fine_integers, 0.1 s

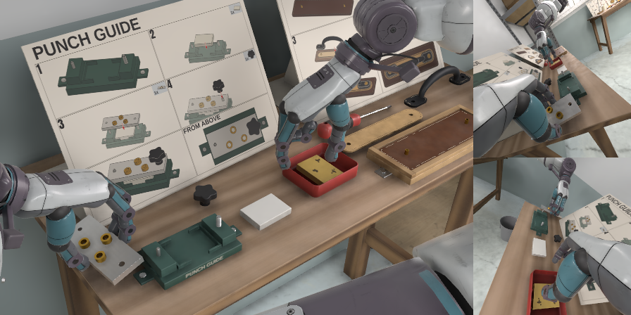R 659 -66 824, -1 -1 -100, 34 94 -2, 40, tips 21 17 153, 21 99 155, 9 55 93. L 686 309 799, 1 -21 -98, -17 96 -21, 48, tips 22 -24 153, 34 -92 155, 9 -93 155. Camera 36 544 1442, 65 -48 -59, -58 -81 2
65909,-6575,82414,-5453,-30895,239,3959,2126,1692,15328,2146,9918,15482,866,5465,9258,68595,30903,79861,2702,-31047,3320,4787,2173,-2437,15338,3439,-9228,15463,887,-9301,15461

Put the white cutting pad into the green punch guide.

65511,-4842,82414,-8007,-30390,146,3996,2141,1653,15331,2146,9941,15483,866,5472,9197,68578,30898,79952,2703,-31053,3320,3319,2513,-5464,14620,3190,-7639,15177,824,-8030,15138
